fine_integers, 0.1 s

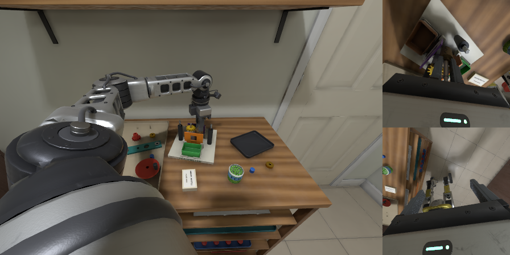R 361 -181 365, 0 0 -100, 0 -100 0, 110. L 431 462 105, 0 0 -100, -31 -95 0, 17. Base. Head 53 37. Camera 92 70 494, 48 64 -60, 80 -60 0
36081,-18060,36517,31408,-7,4,11000,43131,46240,10470,30996,-4903,-35,1745,0,0,0,9299,6471

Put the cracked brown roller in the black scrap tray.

36073,-18072,36518,31410,-6,7,11000,43131,46241,13070,30991,-4893,-31,40,-1,-1,0,9280,6470
